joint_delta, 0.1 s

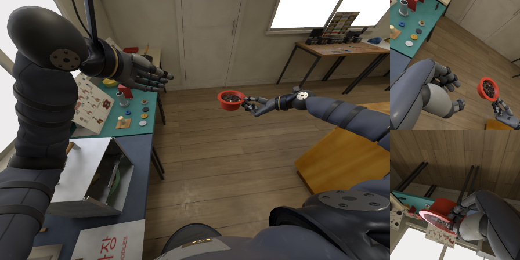R joints 30 87 -41 98 -48 35 -57, 578 -405 355, 77 63 8, 6 5 -100, 0, tips 16 42 124, 24 57 125, 7 56 125, -10 43 56, -22 42 51. L joints 72 16 -36 118 55 -100 122, 503 -43 558, 7 -88 -47, -88 -28 38, 22, tips 15 -28 124, 21 -66 125, 4 -65 125, -13 -65 121, -27 -67 109. Torso joints 784. Base. Head -16 48. Camera 137 -24 733, 64 -18 -75, -28 -96 0

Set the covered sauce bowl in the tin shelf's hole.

R490519499516530484480500t504533482i497486495m499488494r500500500l501500501 L502501503515503491510501t500500500m500500500r500500500l500500500 B506500499 E500500
